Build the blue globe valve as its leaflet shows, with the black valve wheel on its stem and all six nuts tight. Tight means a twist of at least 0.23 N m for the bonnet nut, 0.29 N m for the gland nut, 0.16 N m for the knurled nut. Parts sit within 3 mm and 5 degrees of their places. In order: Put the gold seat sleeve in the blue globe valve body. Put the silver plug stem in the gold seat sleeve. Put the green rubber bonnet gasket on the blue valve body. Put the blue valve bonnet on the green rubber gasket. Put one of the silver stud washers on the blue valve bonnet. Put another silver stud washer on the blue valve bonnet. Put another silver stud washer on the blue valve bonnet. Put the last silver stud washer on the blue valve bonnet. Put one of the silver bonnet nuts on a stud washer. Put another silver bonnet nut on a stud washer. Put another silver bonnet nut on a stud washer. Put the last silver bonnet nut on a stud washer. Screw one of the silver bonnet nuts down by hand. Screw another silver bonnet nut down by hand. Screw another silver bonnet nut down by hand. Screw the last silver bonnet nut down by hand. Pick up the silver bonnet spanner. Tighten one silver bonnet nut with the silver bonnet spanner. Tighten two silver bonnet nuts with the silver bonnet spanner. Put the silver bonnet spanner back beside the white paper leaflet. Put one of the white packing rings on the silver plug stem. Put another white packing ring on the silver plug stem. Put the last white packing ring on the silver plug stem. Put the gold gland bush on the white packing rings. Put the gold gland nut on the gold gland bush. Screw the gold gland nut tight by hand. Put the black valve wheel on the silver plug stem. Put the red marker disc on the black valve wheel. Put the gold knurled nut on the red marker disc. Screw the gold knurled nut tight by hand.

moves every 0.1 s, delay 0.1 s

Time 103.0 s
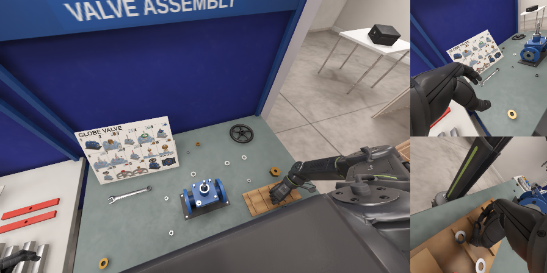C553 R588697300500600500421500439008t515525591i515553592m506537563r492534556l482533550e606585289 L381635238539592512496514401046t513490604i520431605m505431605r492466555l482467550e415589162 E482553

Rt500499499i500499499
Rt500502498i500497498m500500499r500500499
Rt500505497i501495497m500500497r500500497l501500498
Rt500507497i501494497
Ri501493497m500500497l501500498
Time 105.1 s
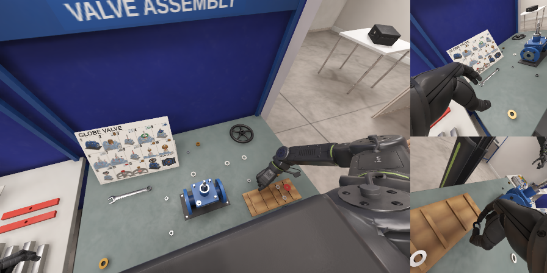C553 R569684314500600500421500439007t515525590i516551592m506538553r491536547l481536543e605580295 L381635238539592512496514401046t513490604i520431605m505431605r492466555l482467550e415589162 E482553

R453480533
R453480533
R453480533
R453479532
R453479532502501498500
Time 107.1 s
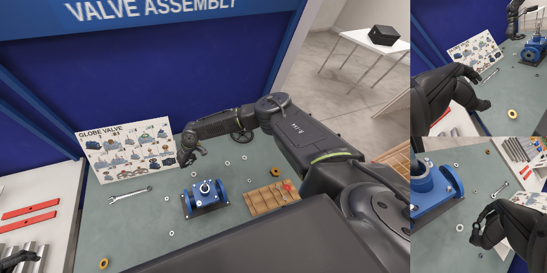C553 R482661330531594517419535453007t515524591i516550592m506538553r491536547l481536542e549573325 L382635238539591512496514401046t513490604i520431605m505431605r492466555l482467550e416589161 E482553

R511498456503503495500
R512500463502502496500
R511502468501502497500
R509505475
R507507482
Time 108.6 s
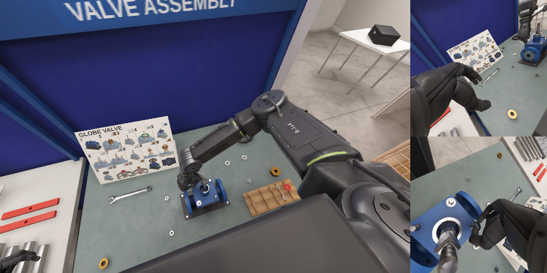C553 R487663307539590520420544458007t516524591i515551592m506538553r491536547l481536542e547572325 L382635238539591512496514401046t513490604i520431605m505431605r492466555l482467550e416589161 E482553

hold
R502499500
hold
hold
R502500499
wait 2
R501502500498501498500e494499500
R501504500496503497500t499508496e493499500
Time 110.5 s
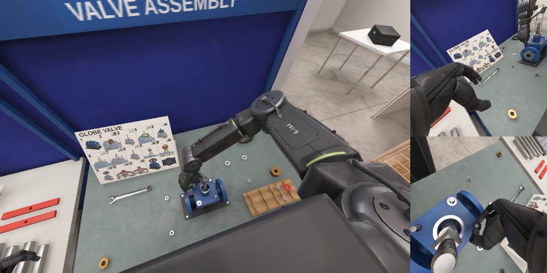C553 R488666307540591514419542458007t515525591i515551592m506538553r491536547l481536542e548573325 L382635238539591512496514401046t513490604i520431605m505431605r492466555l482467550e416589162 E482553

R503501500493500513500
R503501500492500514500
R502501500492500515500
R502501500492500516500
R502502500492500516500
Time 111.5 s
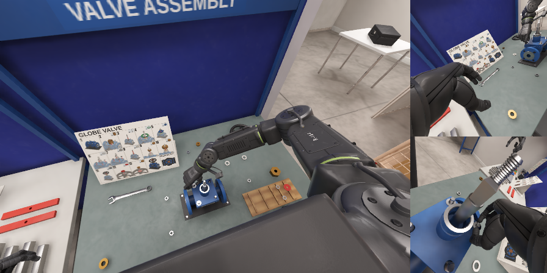C553 R488667307504600494412501453007t515525590i515552592m506538553r491536547l481536542e566581320 L381635238539591512496514401046t513490604i520431605m505431605r492466555l482467550e415589161 E482553

Rt499495500i499506499m500499503r500498502l500499503
Rt499497500m500498506r500499502
Rm500498506r500498505l500499503
Ri500501500m500500505r500500504l501498504
Rm500501504r500500503l501499503
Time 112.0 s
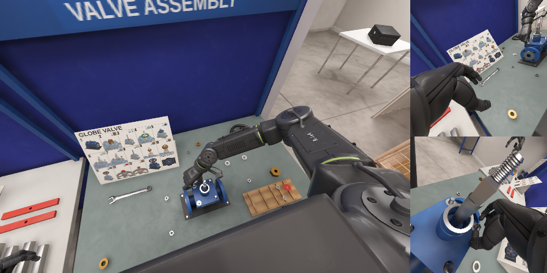C553 R488667307504600494412501453014t514520590i514558591m506536558r491535550l481535545e566581320 L381635238539591512496514401046t513490604i520431605m505431605r492466555l482467550e415589161 E482553

Rr500500502
Rr500500502l500500501
Rl500500501
Rr500500502l500500501
R501498500t500499500i500501500
R499487506500503500500
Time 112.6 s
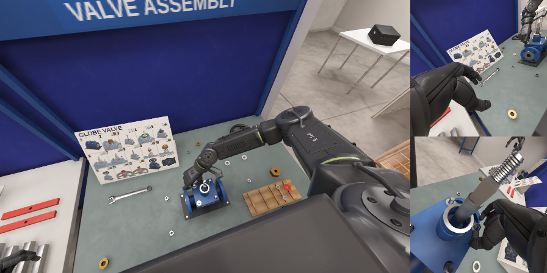C553 R488667307504600494412501453015t514520590i514558591m506537562r491534555l482533549e566581320 L381635238539591512496514401046t513490604i520431605m505431605r492466555l482467550e415589161 E482553

R497475514501508500500r500499500e504481507
R494470528501519500500e506475508
R496473539501530500500e508474507
R514484538501537499500
R535494528501539500500
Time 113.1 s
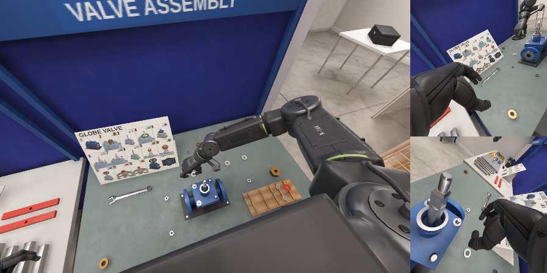C553 R486658318503600495403502477016t514519590i514559591m506537562r491533555l482533549e568574322 L382635238539591512496514401046t513490604i520431605m505431605r492466555l482467550e416589162 E482553

R551503513500539500500
R558507502500540500500
R560510497501540499500
R561511496502540499500
R561512495502540499500
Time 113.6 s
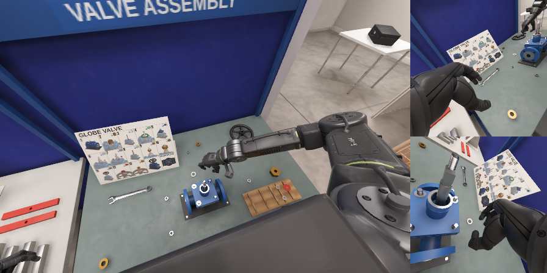C553 R507660322501600494407503536016t514519590i514559591m506537562r491533555l482533549e590577310 L381635238539591512496514401046t513490604i520431605m505431605r492466555l482467550e415589162 E482553

R561513495502541499500
R561513494501541499500
R561513494501540498500
R561512494501540498500
R560512493502540498500e517491479
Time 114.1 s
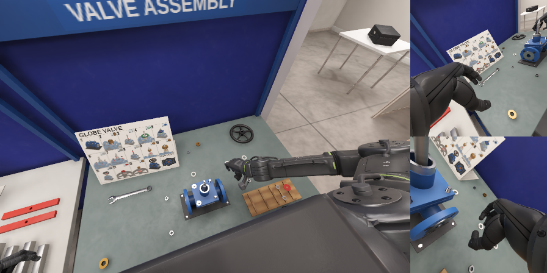C553 R534665320499600495445503583016t514519590i514559591m506537562r491533555l482533549e608579290 L381635238539591512496514401046t513490604i520431605m505431605r492466555l482467550e415589162 E482553

R560513493502540498500
R559513494501540499500
R560513494501540499500
R560513494501541498500
R560513493501541498500
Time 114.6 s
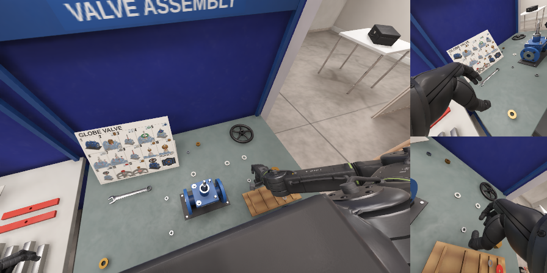C553 R560670318497600498502502600016t514519590i514559591m506537562r491533555l482533549e614575282 L381635238539591512496514401046t513490604i520431605m505431605r492466555l482467550e415589162 E482553

R560514493500540498500
R559517493500540498500
R557520493500540498500
R551527494500539498500
R543533495500536498500
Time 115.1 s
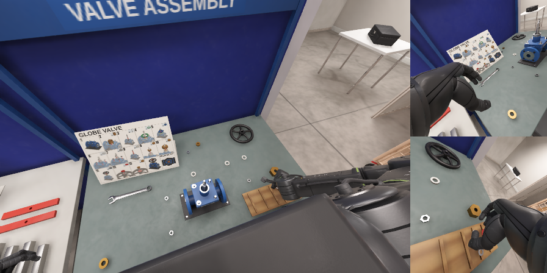C553 R585677315498600500559501581016t514519590i514559591m506537562r491533555l482533549e616574279 L381635238539592512496514401046t513490604i520431605m505431605r492466555l482467550e415589162 E482553

R529534496500525498500e489524502
R516530497499514498500
R507520498
R503512499
hold
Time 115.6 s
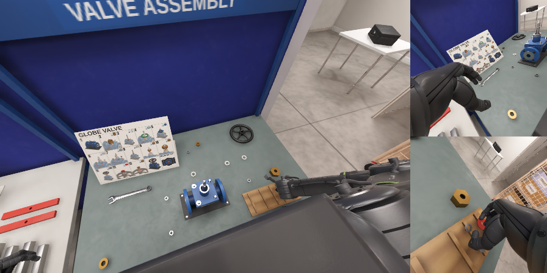C553 R595689314500600500579500561016t514519590i514559591m506537562r491533555l482533549e612582280 L381635238539592512496514401046t513490604i520431605m505431605r492466555l482467550e415589162 E482553

R500502499500500500500
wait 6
R499500500
hold
hold
hold
R500508502
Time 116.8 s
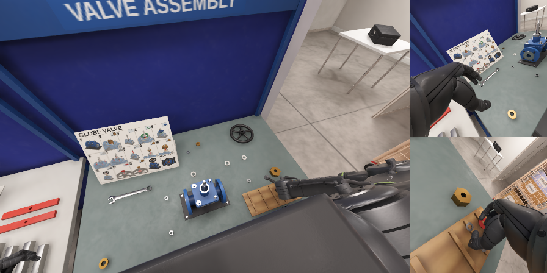C553 R595690314500600500579500561016t514519590i514559591m506537562r491533555l482533549e612584280 L381635238539592512496514401046t513490604i520431605m505431605r492466555l482467550e415589162 E482553

R500516504
R500519504
R500516502
R500510501
hold
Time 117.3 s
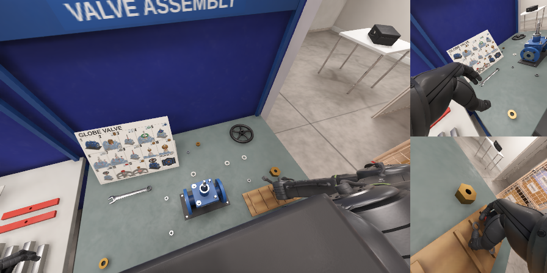C553 R595696315500600500579500561016t514519590i514559591m506537562r491533555l482533549e609588279 L381635238539592512496514401046t513490604i520431605m505431605r492466555l482467550e415589162 E482553

hold
hold
Rt501503500i500497500l501499501
Rt501505500i500495500
hold
Rt500503500i500495500
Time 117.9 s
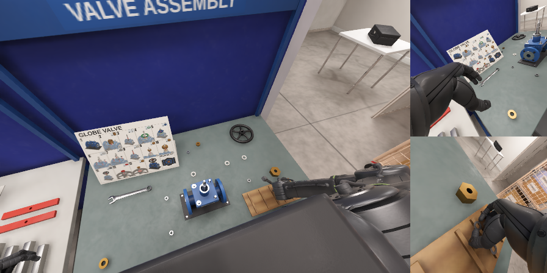C553 R595697315500600500579500561011t514522590i514556591m506537562r491533555l482533550e609589279 L381635238539592512496514401046t513490604i520431605m505431605r492466555l482467550e415589162 E482553

Ri501495500
Rt500502500i501495500
Rt500499500i500499500
Rt500501499i500498499l500500499
Rt500503498i500497498m500500498r500501498l500500498
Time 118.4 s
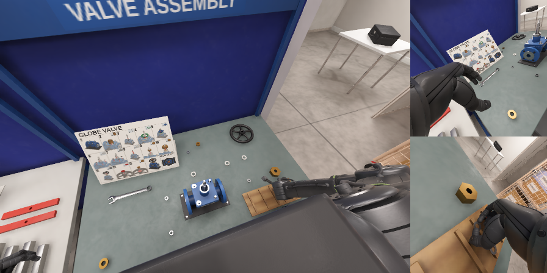C553 R595697315500600500579500561008t514524591i515551592m506537562r491533555l482532550e609589280 L381635238539592512496514401046t513490604i520431605m505431605r492466555l482467550e415589162 E482553

Rm500500497r500500497
Rt501505498i501495498l501500498
Ri501494497m500500497r500500498l501500498
Rt500506498i501493497r500500498
Ri501492497m500500497r500500498l500500498
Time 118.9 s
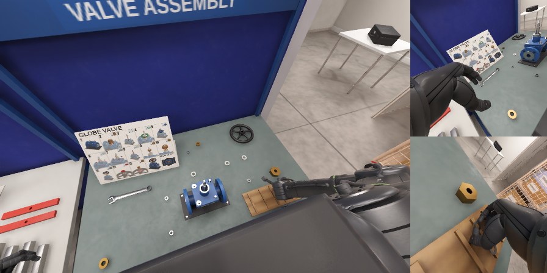C553 R595697315500600500579500561007t515525590i515552592m506537558r492534552l483533547e609589280 L381635238539592512496514401046t513490604i520431605m505431605r492466555l482467550e415589162 E482553

R500499499
R500494499m500500498r500500498l500500498
R500488500t501507497m500500498r500500498l500501498
R500478500498496500500
R499470500497492501500m500500498r500501499
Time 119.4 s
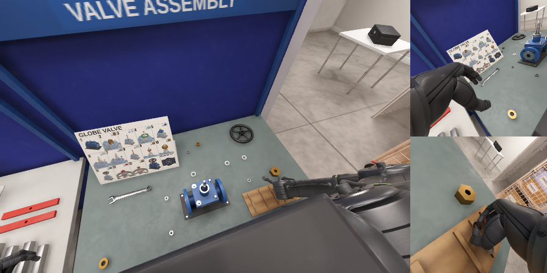C553 R595694315500600500579500561007t515524591i515551592m506537555r492533549l482533544e610588279 L381635238539592512496514401046t513490604i520431605m505431605r492466555l482467550e415589162 E482553

R491464498495487502500
R480462496494484502500
R466467492492481502500m500501499r500501499l500501499
R456473490492479503500
R449480489492479503500
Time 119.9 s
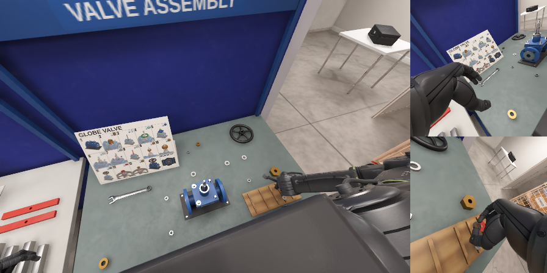C553 R587679313499600491564507577007t515524591i515551592m506538553r492535548l482534543e615576280 L381635238539592512496514401046t513490604i520431605m505431605r492466555l482467550e415589162 E482553

R446484488492479503500 L500500500
R445486488491479503500r499501499l500501500
R444487488491479503500e491511510
R445487488491479503500
R445487488492479503500
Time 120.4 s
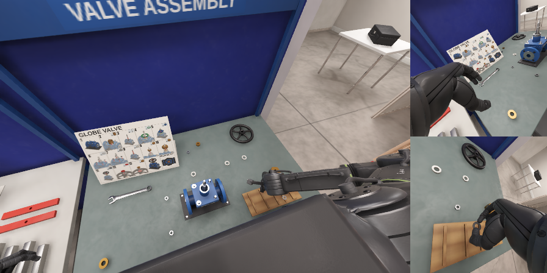C553 R563672308500598478536520591008t515524591i515551592m506538552r491536547l481535543e614577282 L381635238539592512496514401046t513490604i520431605m505431605r492466555l482467550e415589162 E482553

R445487488492479503500
R446487488492479503500
R445487488492479503500
R446487488492479503500
R448488488492480503500e473520518
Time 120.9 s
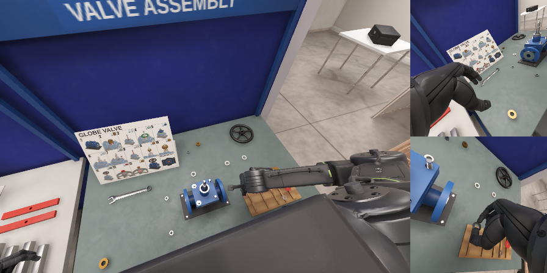C553 R539666302505594467504532595007t515524591i515551592m506538552r491536547l481535543e607586287 L381635238539592512496514401046t513490604i520431605m505431605r492466555l482467550e415589162 E482553

R452489489492481503500
R456491490493483502500
R461493491494485502500e472513518
R467496492495488502500e473507520
R472498493497491502500e476503520
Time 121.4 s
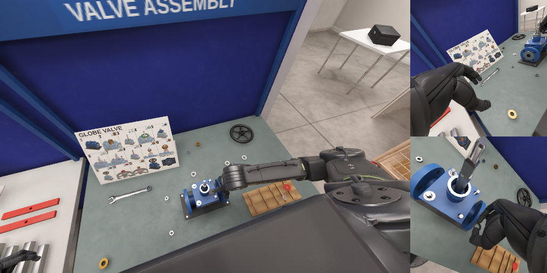C553 R519662298512591460478542588007t515524591i515551592m506538552r491536547l481535543e594594295 L381635238539592512496514401046t513490604i520431605m505431605r492466555l482467550e415589162 E482553

R480502495e480501516
R487505496e485501511
R493505498e490499508
Re494498506
hold
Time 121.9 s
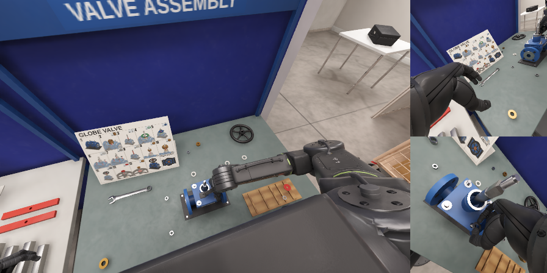C553 R511664296513590459473543586008t515524591i515551592m506538552r491536547l481535543e586595302 L382635238539591512496514401046t513490604i520431605m505431605r492466555l482467550e415589162 E482553

hold
R501500499
hold
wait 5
R502502500497503505500
R503504500495505510500
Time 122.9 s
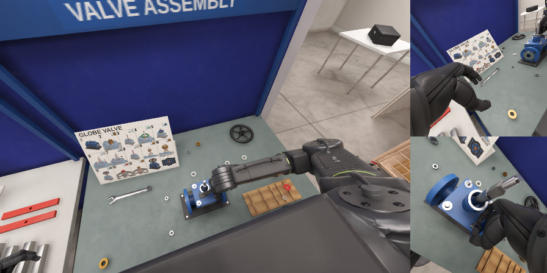C553 R511664296513590459473543586008t515524591i515551592m506538552r491536547l481535543e586595302 L381635238539591512496514401046t513490604i520431605m505431605r492466555l482467550e415589162 E482553

R503505500496505509500
R502504500
R502503499
R501502498500500501500
hold
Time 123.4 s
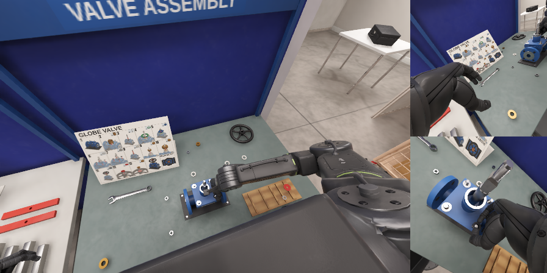C553 R511665296503589454473545585008t515524591i515551592m506538552r491536547l481535543e589594300 L381635238539592512496514401046t513490604i520431605m505431606r492466555l482467550e415589162 E482553

R501500497
R502500498503500501500
R502501498506500502500
R502500497509500503500
R502500497512500504500
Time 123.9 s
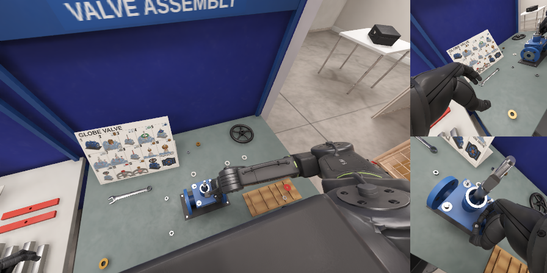C553 R512666295501591458472540587007t515524591i515551592m506538552r491536547l481535543e590594299 L381635238539591512496514401046t513490604i520431605m505431605r492466555l482467550e415589161 E482553

R502500497514500504500t499507497r500501500
R502501497515500505500
R502501498516500505500
R502502498517500506500
R502503498517500506500e503507489
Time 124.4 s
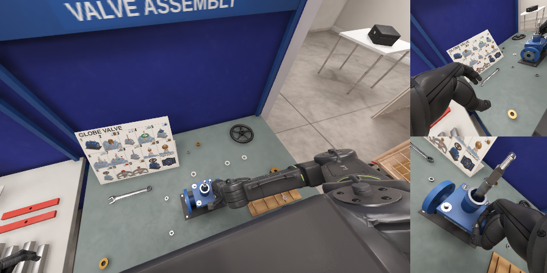C553 R512666295495598479470519594007t515525591i515551592m506538552r491536547l481535543e593596295 L382635238539591512496514401046t513490604i520431605m505431605r492466555l482467550e415589162 E482553

R501503498516500505500t499505498i501494497
R501502499511500503500t500502499i500498499
Rt500499500i500501500
R501500500502500501500i500502500
Rt500497500i500503500
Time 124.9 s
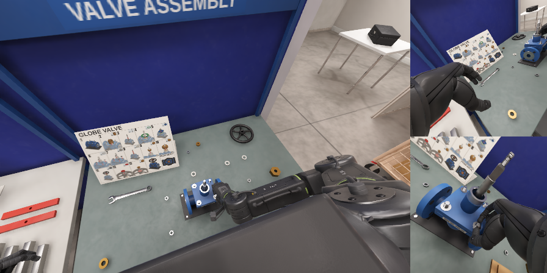C553 R512667296490599496470501595008t514524591i515551592m506538552r491536547l481535543e594599291 L381635238539591512496514401046t513490604i520431605m505431605r492466555l482467550e415589162 E482553

Rt500494501i499507500m500499504r500498502l500498502
Rt500497500m500498506r500499502l500499503
Rm500498506r500498505l501498504
Ri500501499m500500505r500500504l501500502
Rm500501504r500500502l500500501
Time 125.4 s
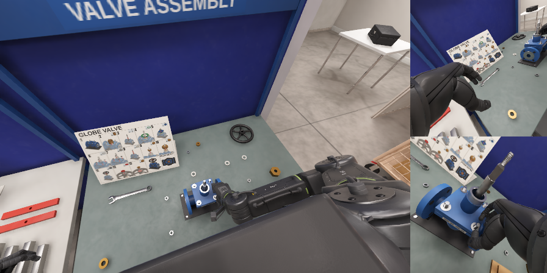C553 R511667296490599496470501595015t514520591i514559592m506536559r491534551l482533547e594599291 L381635238539591512496514401046t513490604i520431605m505431605r492466555l482467550e415589162 E482553

Rr500500502l500500501
hold
Rl500500501
Rr500500502l500500501
R502498500t500499500i500501500l500500501
R509491500500502500500
R518484501500506500500l501500501
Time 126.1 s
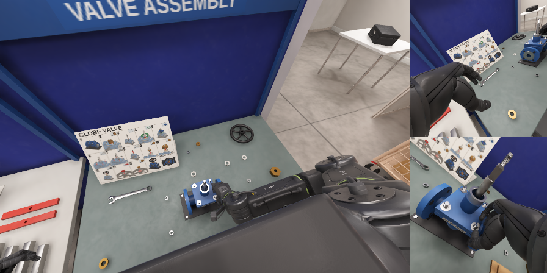C553 R512667296489599496470501595016t514520591i514559591m506537562r491534555l481533549e594599291 L381635238539591512496514401046t513490604i520431605m505431605r492466555l482467550e415589162 E482553

R532487501499517499500
R541496502499526498500
R542504501499530497500l500499501e520505460
R538506502500528497500e520516435
R538507501499527497500e517520416
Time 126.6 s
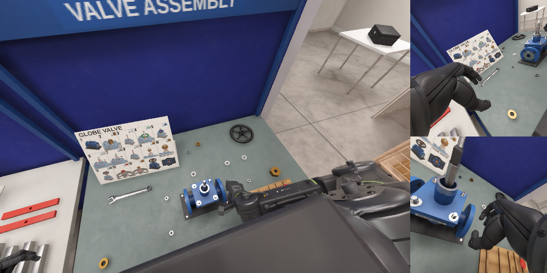C553 R525664297490599497499503600016t514519591i514559591m506537562r491534555l482533550e601596285 L381635238539591512496514401046t513490604i520431605m505431605r492466555l482467550e415589162 E482553

R543508502500530497500e508521405
R549509502500534496500e495519399
R555511503500537495500e481518400
R557512502499538495500e467517408
R557512502500539495500e453518419
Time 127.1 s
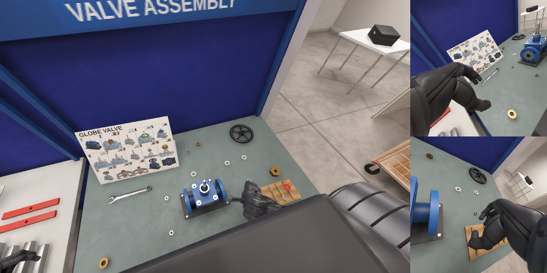C553 R544667299493600499546504589016t514519591i514559591m506537562r491534555l482532550e603604246 L381635238539591512496514401046t513490604i520431605m505431605r492466555l482467550e415589162 E482553

R556511502499539494500e441520432
R556511502499538494500e434521448
R556511501499534495500e437519465
R558512500499524497500e465509481
R561514501e497498493
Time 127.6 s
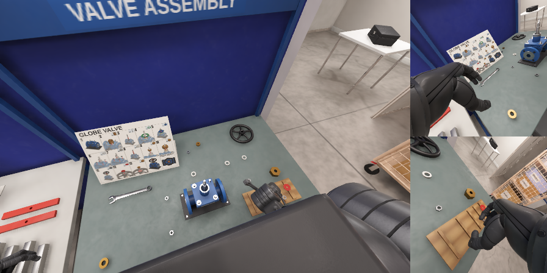C553 R569672300498600500585501552016t514519591i514559591m506537562r491534555l482532550e580612219 L381635238539591512496514401046t513490604i520431605m505431605r492466555l482467550e415589162 E482553

R563517503e518491500
R562521503e523490504
R553527503e518494507
R541531502e511499510
R526531502e504503510
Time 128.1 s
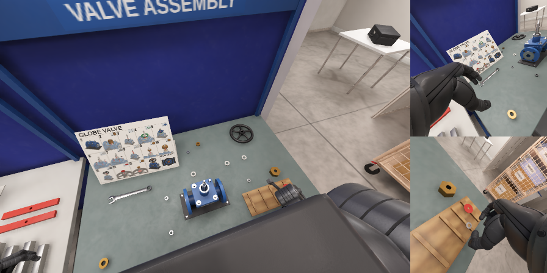C553 R594681300499600499588501547016t514519591i514559591m506537562r491534555l482532550e584610219 L381635238539592512496514401046t513490604i520431605m505431605r492466555l482467550e415589162 E482553

R514526501e499505509
R506518500e497504506
R502511500e498503503
hold
hold
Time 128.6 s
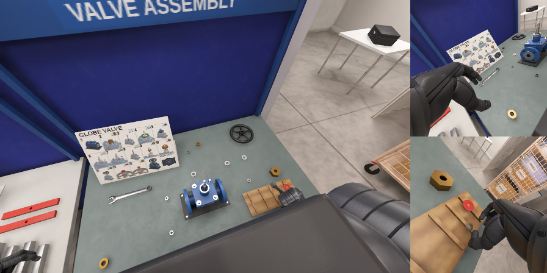C553 R599690301500600499589501546016t514519591i514559591m506537562r491534555l482532550e585611222 L381635238539591512496514401046t513490604i520431605m505431605r492466555l482467550e415589162 E482553

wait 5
R500501501
hold
hold
hold
R501508503500500499500
R501516505501500499500
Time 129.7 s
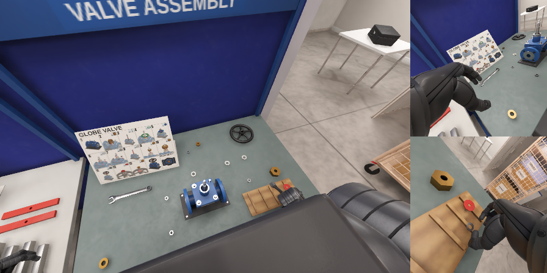C553 R599690301500600499589501546016t514519591i514559591m506537562r491534555l482532550e584612223 L381635238539591512496514401046t513490604i520431605m505431605r492466555l482467550e415589162 E482553

R501519505
R501517503
hold
R501505500
hold
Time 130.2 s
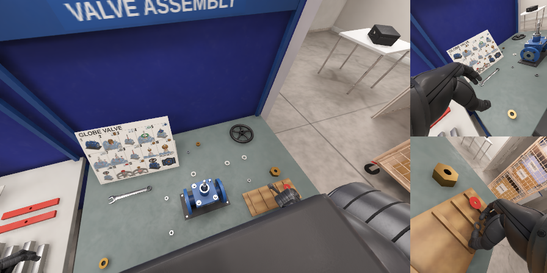C553 R599697302500600500589499546016t514519591i514559591m506537562r491534555l482532550e582614226 L381635238539592512496514401046t513490604i520431605m505431605r492466555l482467550e415589162 E482553

hold
hold
Rt500505500i500495501
hold
Ri500495500
Ri501494500
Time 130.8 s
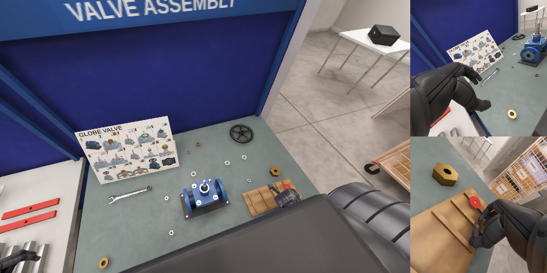C553 R599697302501600500589499546010t514523591i514555592m506537562r491534555l482532550e582614226 L381635238539591512496514401046t513490604i520431605m505431605r492466555l482467550e415589162 E482553

Rt501501500i501494500
Rt501502500i501494500
Rt500500499i500498498
Rt500503498i501497497m500500498r500500498l501501498
Rm500500497
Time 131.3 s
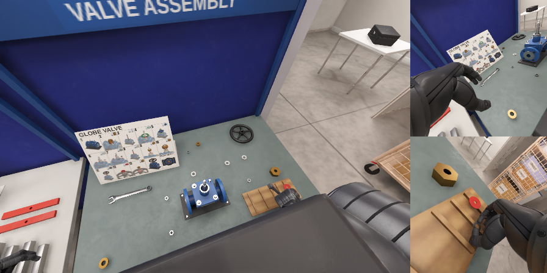C553 R599697302501600500589499546007t515524591i515550592m506537562r491534555l482532550e582614226 L381635238539591512496514401046t513490604i520431605m505431605r492466555l482467550e415589162 E482553

Rt500505498i500496499r500500498l501500498
Ri500496499m500500497r500500498l500500498
Rr500500498l500500498
R501497501r500500498
R501491501
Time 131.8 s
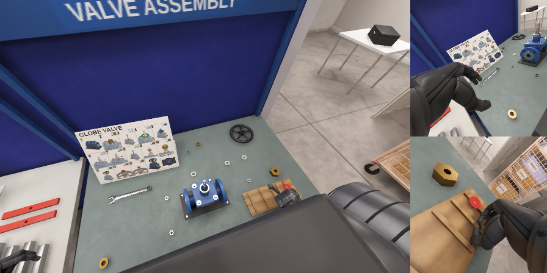C553 R599697302501600500589499546007t515525591i515551592m506537557r492534552l482533547e582614226 L381635238539591512496514401046t513490604i520431605m505431605r492466555l482467550e415589162 E482553

R500482501499498500500
R500473501498494501500e518485492
R500464501496488501500i501495498m500500499r500501499l500501499e529478491
R500456501495483502500e537470492
R496451502494480502500e539466494
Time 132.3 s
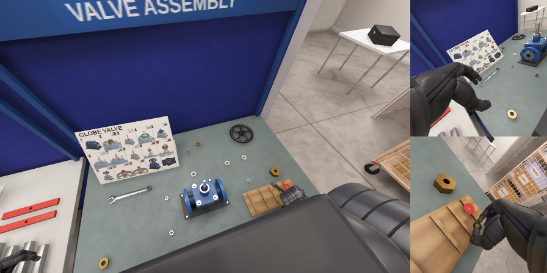C553 R600686302500600497584501554006t515525590i515551592m506537557r492535551l482534546e587610223 L381635238539591512496514401046t513490604i520431605m505431605r492466555l482467550e415589162 E482553

R488450502493479503500e538465498
R476455504492478503500
R463465505492478503500
R454476507492478502500
R448485508493478502500
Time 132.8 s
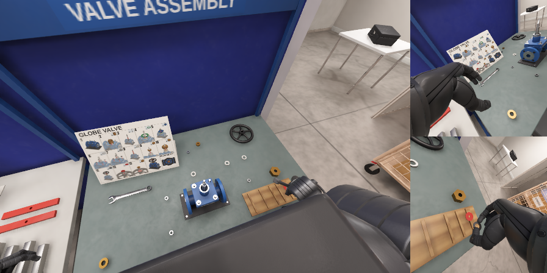C553 R590667303499599487562511577006t514525590i515550592m506537556r492535550l482534545e602597223 L381635238539592512496514401046t513490604i520431605m505431605r492466555l482467550e415589162 E482553

R445491508493477503500e507505529
R444495508493477503500t501505498i501494497m500500499r500500499l500500499e504509532
R445497508493478503500t501507497i501493497m500500498r500501498e500513535
R445497508493478503500
R443497508492478503500i501492497m500500498r500501498l500501498e493517541
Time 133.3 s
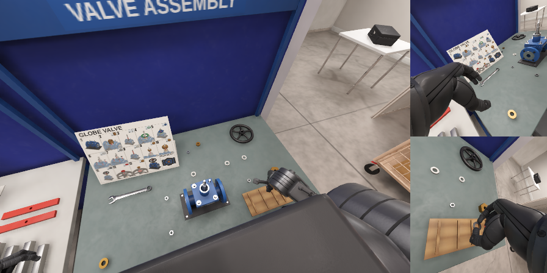C553 R567663306503597477533521592006t515525591i515550592m506537555r492535549l482534545e604600235 L381635238539592512496514401046t513490604i520431605m505431605r492466555l482467550e415589162 E482553

R441497509492477503500t500506497i501494497e505502565
R442497508493477503500t500505498i501496498m499500500r500499500l501500500e511487588
R446497508493478503500i501495497e507479595
R449498507492479503500e494482586
R449497508492479503500t501507497i501493496r500501500e481489574
